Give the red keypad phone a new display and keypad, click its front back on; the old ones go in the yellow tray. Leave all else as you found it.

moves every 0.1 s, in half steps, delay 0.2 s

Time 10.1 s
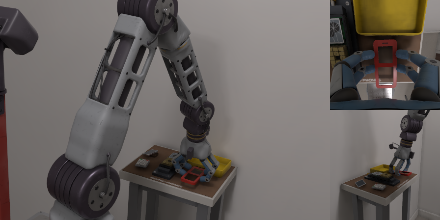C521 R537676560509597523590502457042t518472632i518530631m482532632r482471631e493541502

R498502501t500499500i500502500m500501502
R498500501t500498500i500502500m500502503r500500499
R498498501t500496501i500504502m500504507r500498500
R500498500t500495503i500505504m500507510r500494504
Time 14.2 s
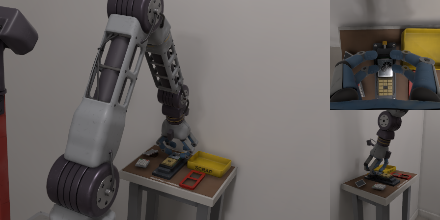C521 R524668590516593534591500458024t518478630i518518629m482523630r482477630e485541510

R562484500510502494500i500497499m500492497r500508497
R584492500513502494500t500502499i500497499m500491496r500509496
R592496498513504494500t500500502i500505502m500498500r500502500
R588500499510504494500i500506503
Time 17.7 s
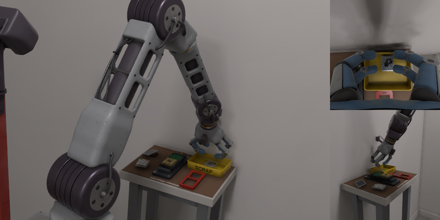C521 R549666589521587544590501456034t518474630i518524630m482525630r482475629e493543507

R406502469488498505500
R409504469490498506500
R423508476491498505500
R442512481493498504500
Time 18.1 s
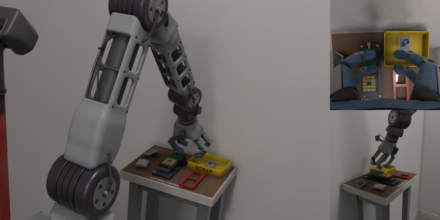C521 R529665582518591538590500457036t518473630i518526631m482526630r482474630e484538502

R465518490
R483520496
R494520499
R499514498t500503500i500498500m500499500r500502500
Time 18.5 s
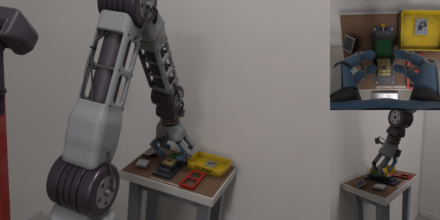C521 R518668578516593534591500458037t518473630i518526631m482527630r482474631e481538502

R500508500t500505500i500496500m500496500r500504500
R500504500t500503500i500497499m500497500r500503499
Rt500504498i500494497m500494498r500506497
Rt500502499i500496498m500496498r500505498
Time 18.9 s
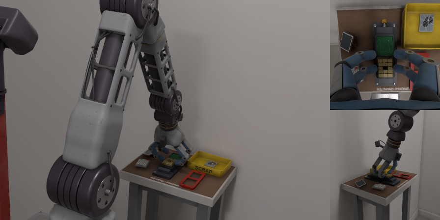C521 R518670578516593534591500458031t518477630i518524631m482525630r482476630e482538504

Rm500496499
Rt500501500i500498500m500495499
Ri500498500r500506499
Rt500502499i500497499m500494498r500506498
Ri500497499m500493498r500507498
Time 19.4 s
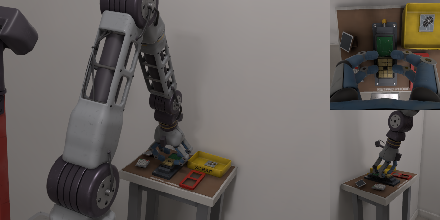C521 R518671578516593534591500458023t518480629i518518629m482524630r482477630e482538504

Rt500498502i500504502m500498501r500502501
R500496500t500497502m500497501
R501490502
R507482502502500499500m500497500
R518476503506502498500m500497500r500503500
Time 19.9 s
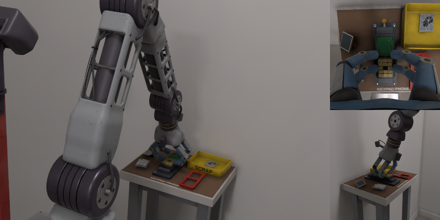C521 R518670578516593534591500458026t518479630i518521630m482524631r482477631e481538503

R541476505512502495500m500497499
R563484507515502493500m500497499r500505499
R566492507512502493500m500499499r500502499
R558498507510502494500m500501500r500500499
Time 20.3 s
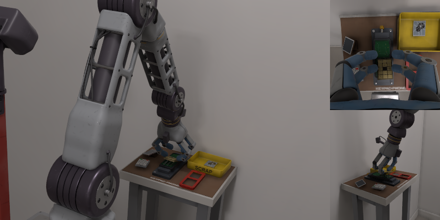C521 R524665579518590539590500457028t518478631i518522630m482521631r482478632e483537500

R552498509510502494500
R553498508510502494500r500499500
R559498508509502495500r500499500
R566498507509502495500
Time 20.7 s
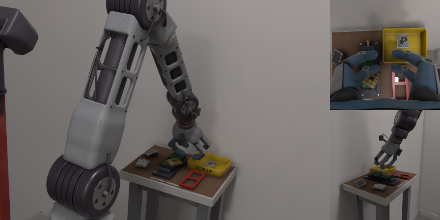C521 R537664581523586545590500456028t518478631i518522630m482521631r482479631e488539502

R557496509507500496500
R542496507
R522496505502500499500
R508498501
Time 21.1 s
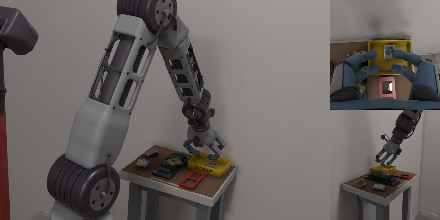C521 R549664583525583549589500455028t518478631i518522630m482521631r482478631e493541503

hold
hold
R487500497498504501500t500499500i500502500m500502500r500499500
R475500495497506503500t500495500i500505500m500505500r500495500
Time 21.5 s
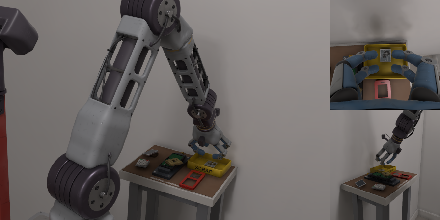C521 R551664583525583550589500455028t518478631i518522630m482521631r482478631e494541503

R472500495495510504500t500494500i500506500m500506500r500494500
R475502495497512505500
R478502495497512505500
R479502494494512505500
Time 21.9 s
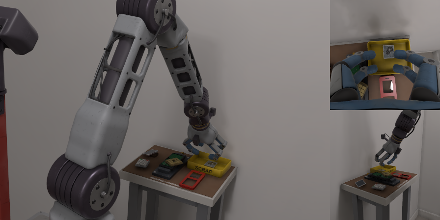C521 R546664582526585546586501449039t518473631i518527630m482527631r482473631e491540503

R478500495494514505500
R479500494494518505500
R479500494494518505500
R479500494494516505500
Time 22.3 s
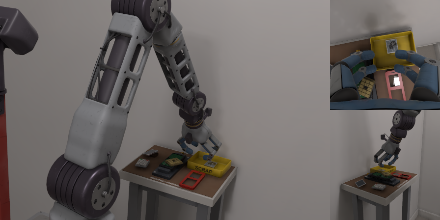C521 R541664581527587541581503441040t518472631i518528630m482528631r482472631e488539502

R475500495494518505500
R464502491492528506500
R454500489490534506500
R453498487490532506500
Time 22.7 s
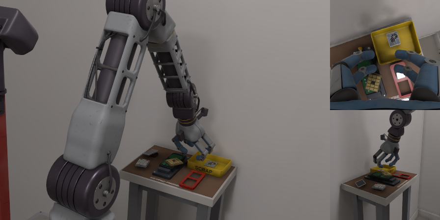C521 R535664579529590533571503429040t518472631i518528630m482528631r482472631e484539503

R455500490493526504500
R462500492494516502500
R469500494497508503500
R483500496
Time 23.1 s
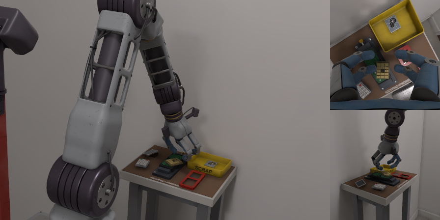C521 R526664576531592522557500418040t518472631i518528630m482528631r482472631e479538503

hold
R498500501500500500500
hold
R501500502
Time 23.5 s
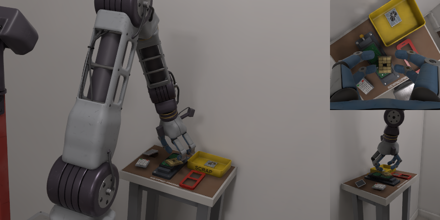C521 R524664576531593521555500417040t518472631i518528630m482528631r482472631e478537502

hold
hold
R500508500
R497518500
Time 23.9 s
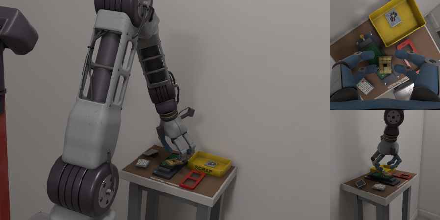C521 R524664576531593521555500417040t518472631i518528630m482528631r482472631e479537503

R498524501
R500520500
R500518500
R500514500t500503500m500499500r500501500
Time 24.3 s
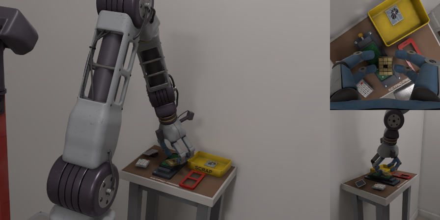C521 R524668576531593521556500417040t518472631i518528630m482528631r482472631e480539505

R500508500t500506500i500496500m500496500r500504500
R500504500i500495500m500495500r500505500
Rm500495500r500505500
Rt500498499i500499499m500498499r500502499
